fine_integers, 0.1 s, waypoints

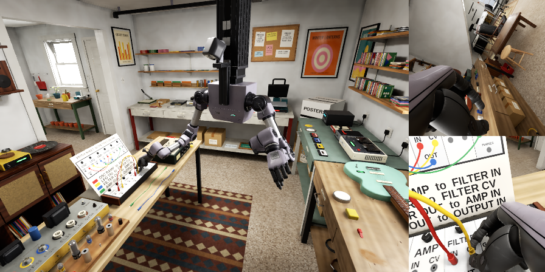R 489 -505 896, 64 4 -77, -19 -96 -21, 0, tips 10 36 124, 21 57 126, 5 45 63, -12 43 56, -28 40 51. L 487 497 1170, 12 50 -86, -93 -24 -27, 7, tips 15 -31 124, 22 -62 126, 5 -44 74, -11 -40 66, -27 -38 60. Base. Camera 1214 646 1678, -74 -55 -38, -58 81 -3
48873,-50492,89596,-28091,3834,-10152,0,1033,3615,12396,2127,5666,12561,500,4475,6282,-1182,4341,5576,-2779,4037,5090,48687,49709,116991,-21285,15382,2811,708,1543,-3086,12446,2177,-6205,12578,500,-4383,7403,-1133,-4037,6597,-2707,-3776,5959,0,0,0

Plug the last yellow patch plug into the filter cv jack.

48954,-50507,90608,-28090,3832,-10167,247,1040,3363,12395,2120,5805,12591,500,4477,6274,-1161,4253,5571,-2743,3990,5157,48627,49713,116968,-21388,15326,2785,588,1538,-3095,12446,2138,-6029,12495,500,-4384,7413,-1141,-4057,6603,-2735,-3768,5902,-44,-39,1
